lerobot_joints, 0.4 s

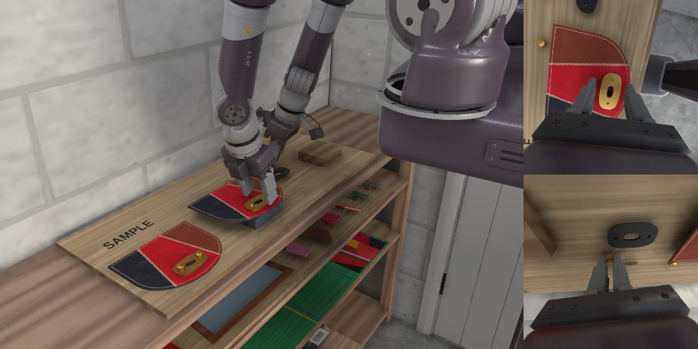R joints -4 47 64 50 -106 -1 105, 507 -158 40, 32 3 -95, -9 100 0, 13. L joints -12 42 59 63 58 23 44, 411 39 67, -2 -33 -94, -100 6 0, 50. Torso joints 875. Base. Camera -61 722 539, 50 -73 -46, -83 -56 -1
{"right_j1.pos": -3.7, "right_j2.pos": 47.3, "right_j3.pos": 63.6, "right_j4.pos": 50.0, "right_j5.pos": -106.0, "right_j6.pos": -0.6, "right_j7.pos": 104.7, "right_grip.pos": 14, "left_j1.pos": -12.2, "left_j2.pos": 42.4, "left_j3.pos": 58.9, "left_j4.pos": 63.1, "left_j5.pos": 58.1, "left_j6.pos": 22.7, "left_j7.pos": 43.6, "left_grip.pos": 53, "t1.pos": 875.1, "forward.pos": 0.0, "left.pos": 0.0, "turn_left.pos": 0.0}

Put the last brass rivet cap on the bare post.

{"right_j1.pos": -1.2, "right_j2.pos": 27.8, "right_j3.pos": 81.8, "right_j4.pos": 50.0, "right_j5.pos": -110.8, "right_j6.pos": -6.0, "right_j7.pos": 94.5, "right_grip.pos": 0, "left_j1.pos": -14.1, "left_j2.pos": 42.3, "left_j3.pos": 56.0, "left_j4.pos": 64.4, "left_j5.pos": 63.1, "left_j6.pos": 19.7, "left_j7.pos": 53.0, "left_grip.pos": 53, "t1.pos": 875.1, "forward.pos": 0.1, "left.pos": -0.1, "turn_left.pos": 0.0}
